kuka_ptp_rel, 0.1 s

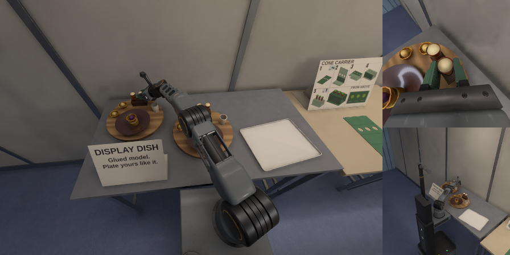R joints -24 70 40 68 36 96, 717 402 97, 41 77 -48, 88 -47 0, 30. Torso joints 509. Base. Head -4 52. Camera 15 161 650, 61 -5 -79, -8 -100 0

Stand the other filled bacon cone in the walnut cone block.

PTP_REL {A1 0.06, A2 -0.13, A3 0.31, A4 0.26, A5 -0.02, A6 -0.34}
GRIP(40.4)
